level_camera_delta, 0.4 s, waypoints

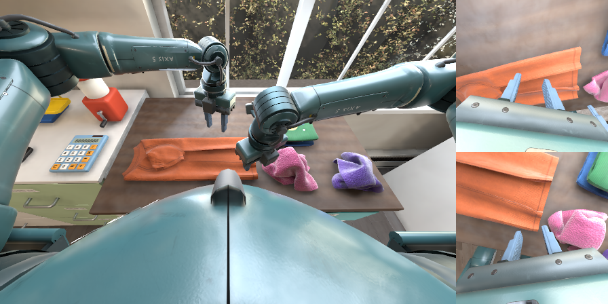R 75 373 229, -1 99 13, 88 -5 48, 40. L -38 362 368, -1 100 -7, 90 -2 -43, 44. Base. Head 0 54. Camera 1237, 0 81 58, 100 0 0

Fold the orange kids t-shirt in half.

R500519498499552507500 L597531516500450503500
